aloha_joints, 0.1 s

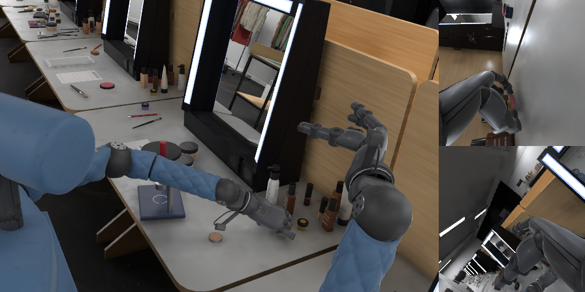R joints 83 18 -5 91 77 -73 77, 609 -131 516, -8 100 4, 100 8 3, 96, tips 17 -13 122, 29 106 123, 6 107 125, -18 107 121. L joints 90 27 -95 63 53 -18 -17, 805 163 15, 69 21 -69, -40 91 -12, 18, tips 17 -22 108, 26 -69 109, 6 -44 68, -13 -42 60. Torso joints 232. Camera 83 -634 822, 46 75 -47, 87 -49 7
[1.572, 0.479, -1.657, 1.105, 0.919, -0.317, -0.299, 0.19, 0.017, -0.022, 0.108, 0.026, -0.069, 0.109, 0.006, -0.044, 0.068, -0.013, -0.042, 0.060, 1.455, 0.311, -0.084, 1.590, 1.343, -1.273, 1.340, 1.00, 0.017, -0.013, 0.122, 0.029, 0.106, 0.123, 0.006, 0.107, 0.125, -0.018, 0.107, 0.121, 0.232]

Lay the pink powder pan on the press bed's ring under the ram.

[1.593, 0.520, -1.639, 1.192, 0.897, -0.357, -0.281, 0.16, 0.018, -0.023, 0.107, 0.026, -0.066, 0.108, 0.006, -0.044, 0.067, -0.013, -0.042, 0.060, 1.455, 0.312, -0.084, 1.593, 1.343, -1.274, 1.342, 1.00, 0.017, -0.013, 0.122, 0.029, 0.106, 0.124, 0.006, 0.107, 0.125, -0.018, 0.107, 0.121, 0.233]
